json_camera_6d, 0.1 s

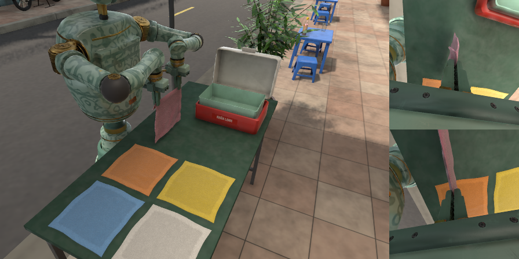R -174 -124 1205, -2 80 59, 91 26 -33, 3. L -85 -218 1341, -1 81 59, 91 26 -34, 3. Base. Camera 854, 2 -81 -59
{"right": {"position": [-0.174, -0.124, 1.205], "rotation": [0.420, -0.533, 0.734, 0.907, 0.264, -0.327], "gripper": 0.003}, "left": {"position": [-0.085, -0.218, 1.341], "rotation": [0.423, -0.526, 0.738, 0.906, 0.259, -0.335], "gripper": 0.003}, "base": [0.000, 0.000, 0.000]}

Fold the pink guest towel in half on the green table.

{"right": {"position": [-0.161, -0.110, 1.208], "rotation": [0.420, -0.532, 0.736, 0.907, 0.264, -0.327], "gripper": 0.001}, "left": {"position": [-0.072, -0.205, 1.344], "rotation": [0.423, -0.528, 0.737, 0.906, 0.258, -0.335], "gripper": 0.001}, "base": [0.000, 0.000, 0.000]}
